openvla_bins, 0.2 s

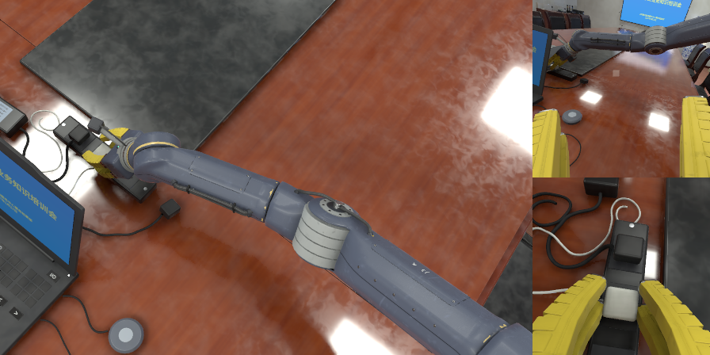R -360 -58 1235, -67 -9 74, 54 -75 39, 33. L -211 493 787, 33 -79 52, 94 21 -28, 110. Camera 1206, 13 -38 -91

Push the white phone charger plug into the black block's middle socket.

128 126 123 128 128 128 37 128 128 128 128 128 128 255
